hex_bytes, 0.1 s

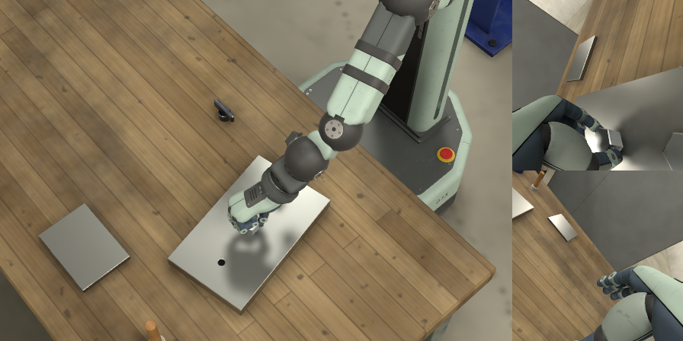R -136 1050 1079, 0 100 0, -76 0 -65, 81, tips 13 -10 103, 18 89 104, 3 90 105, -11 90 102. L -52 1310 674, 1 99 -10, 98 1 18, 12, tips 14 -22 104, 13 -56 105, 6 -37 53, -8 -34 48. Camera 1353, -3 86 51, 100 3 0

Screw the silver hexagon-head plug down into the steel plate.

8008008008008008000008008008008008008008008008008008008008087F97FE8697E2A92FFF800800800800800800800800800800800800
